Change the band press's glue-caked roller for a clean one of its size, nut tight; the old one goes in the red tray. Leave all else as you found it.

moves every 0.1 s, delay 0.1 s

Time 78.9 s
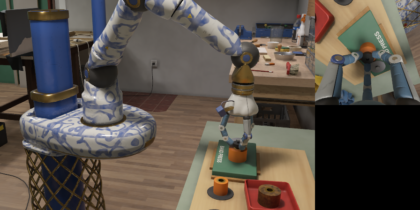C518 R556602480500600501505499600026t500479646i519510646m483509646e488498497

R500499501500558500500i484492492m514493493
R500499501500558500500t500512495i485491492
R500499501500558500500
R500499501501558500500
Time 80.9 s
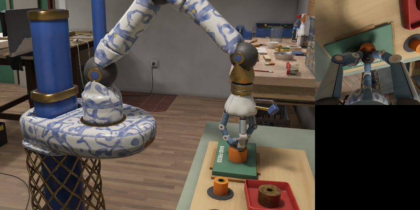C518 R556602481500600500403500474025t500480646i519510646m483510646e503496525

R500499499500532500500
R500499499500517500500i482492492m512490494
Ri482495492m511488493
hold
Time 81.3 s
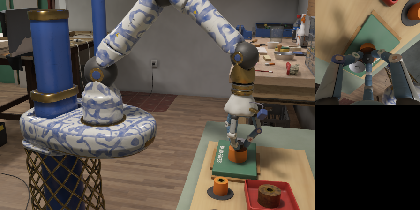C518 R556602481500600500401500515025t500480646i520507646m485513646e504497526

hold
Ri482497492m511486493
hold
hold
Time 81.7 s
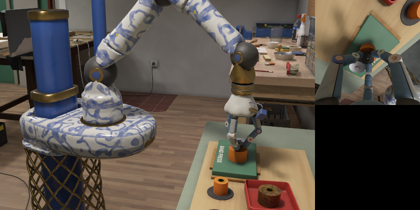C518 R556602481500600500401500514025t500480646i519507646m484513646e504497526

R499498501i482498492m511485492
hold
hold
R500499501500501500500t501514493i478497490m514484490
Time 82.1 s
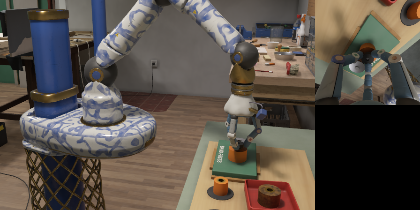C518 R556602481500600500401500514025t500480646i519508646m483512646e504496526

R500498501500503500500t501519490i472493485m521480485
R500498501500513500500t501520489i471492483m522479483
R500498501500523500500i471493483
R500498501500528500500t501520490m522478483
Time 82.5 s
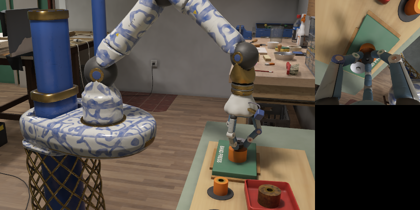C518 R556602480500600500405500531024t500481645i518507646m484512646e505497528

R499498501500530500500
R499499501500530500500t501519490i470495483m521477483e510507518
R499499501500529500500e515512525
R500498502500518500500t501519490i469498484m520475483
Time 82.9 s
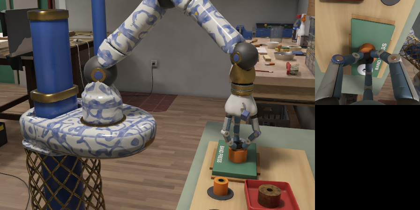C518 R556602480500600500427500568024t500481645i519504645m485514646e509500534

hold
Rt501520490i467502484m517472483
hold
Rt501515493i474500488m516478487
Rt500505498i492499497m505493497e503503506
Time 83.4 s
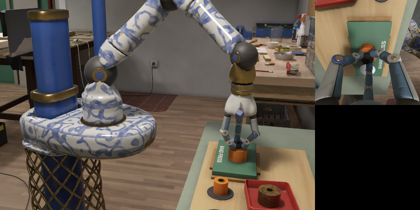C518 R556602480500600500430500571024t500481645i519504645m486514646e509500535

R500497501t500499500i501500500m499500500
R500497501t500499500i501501500m499500500e503503506
R500496501t500499500i500502500m498501500e503503506
R500492501t500498500i500502500m498501500e501501506
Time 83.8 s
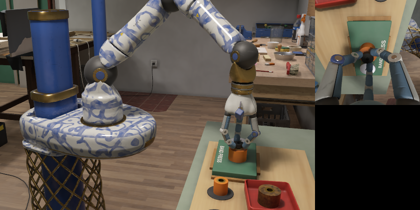C518 R556601481500600500430500572029t500478646i523504646m484515646e511502538

R499486500t500499499i499502499e499499507
R499471500t500493500i505507500m492502500e498498512
R500457500t500487500i510511500m487503500e497498516
R500447500t500482501i514513501m483505501e492494511
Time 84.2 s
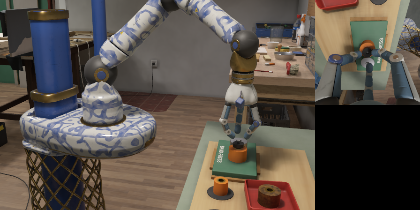C518 R556589481501600500431500572041t500471646i526510646m477517646e510501543

R500447500i512510501m486505501e493495508
R499466499i507507500m491503500e498499505
R500488500t500497500i503504500
Rm498500500
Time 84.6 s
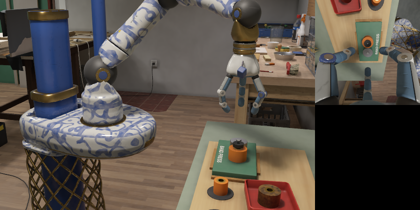C518 R556574481501600500431500572068t500458647i537521646m464522646e508499546

hold
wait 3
R500500499
hold
hold
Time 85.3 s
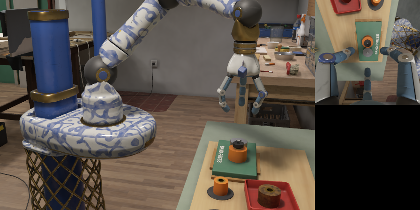C518 R556574481500600500431500572070t500457647i537521646m463522647e508499545

hold
hold
R500500500
hold
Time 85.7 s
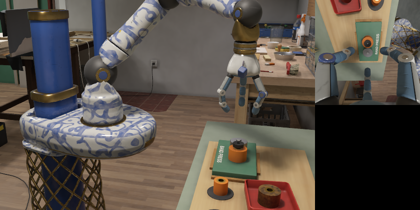C518 R556574481500600500431500572070t500457647i537521646m463522647e508499545

hold
hold
hold
hold
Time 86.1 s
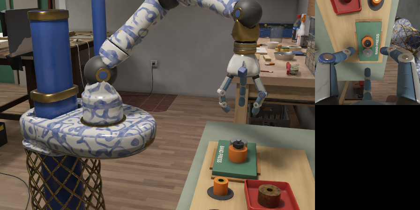C518 R556574481500600500431500572070t500457647i537521646m463522647e508500545

done
